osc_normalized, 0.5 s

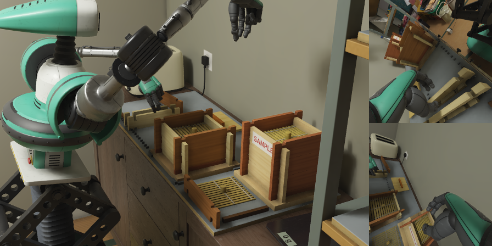R 497 -248 495, 0 1 -100, 82 57 0, 31, tips 15 24 124, 24 70 125, 6 69 125, -10 40 66, -21 39 59. L 441 273 97, 34 9 -94, -3 100 8, 32, tips 15 -23 125, 23 -70 126, 7 -71 126, -10 -40 66, -22 -39 60. Base. Camera -234 -1419 842, 39 82 -41, 90 -43 0

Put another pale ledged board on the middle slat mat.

[0.000, 0.000, 0.000, 0.000, 0.000, 0.000, 0.35, 0.000, 0.000, 0.000, 0.000, 0.000, 0.000, 0.000, 0.000, 0.000, 0.000, 0.000, 0.000, 0.000, 0.000, 0.000, 0.001, 0.001, -0.180, 0.000, 0.000, 0.000, 0.65, 0.000, -0.054, 0.000, 0.000, 0.060, 0.000, -0.002, 0.046, 0.001, 0.000, 0.000, 0.000, 0.000, 0.000, 0.000, 0.000, 0.000, 0.000]
